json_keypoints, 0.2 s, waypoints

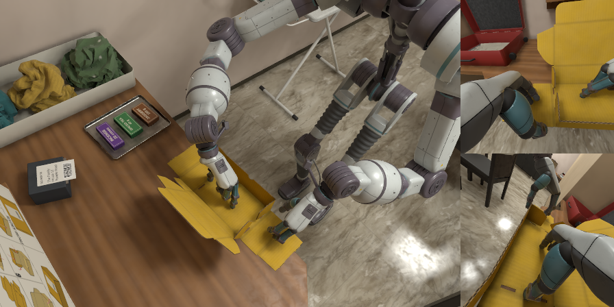R 699 -48 800, 5 -1 -100, 4 100 -1, 72, tips 21 -4 153, 21 123 153, 8 54 93. L 627 156 821, 10 -41 -91, -91 -40 8, 61, tips 21 -17 154, 30 -98 155, 6 -98 155. Base. Camera 1148 366 1895, -43 -38 -82, -76 64 10
{"right": {"points": [692.5, -46.5, 920.2, 696.6, -93.3, 800.7, 700.6, -1.8, 800.0], "thumb": [21.2, -3.7, 152.9], "index": [21.3, 122.7, 153.5], "middle": [8.0, 53.9, 93.3]}, "left": {"points": [615.1, 205.3, 929.6, 590.1, 139.9, 824.1, 663.7, 172.5, 817.4], "thumb": [20.9, -16.6, 153.5], "index": [29.8, -97.7, 154.7], "middle": [5.9, -97.9, 154.6]}, "base": [0.0, 0.0, 0.000]}

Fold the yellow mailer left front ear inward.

{"right": {"points": [682.3, -44.8, 909.4, 695.4, -88.9, 792.3, 698.3, -12.9, 788.7], "thumb": [21.5, -1.9, 153.2], "index": [22.3, 108.7, 156.5], "middle": [8.0, 53.9, 93.4]}, "left": {"points": [625.9, 233.2, 923.8, 599.6, 158.2, 825.4, 675.4, 183.9, 818.3], "thumb": [20.9, -17.6, 153.8], "index": [29.4, -97.5, 154.5], "middle": [6.0, -98.5, 154.7]}, "base": [-0.1, 0.0, 0.000]}
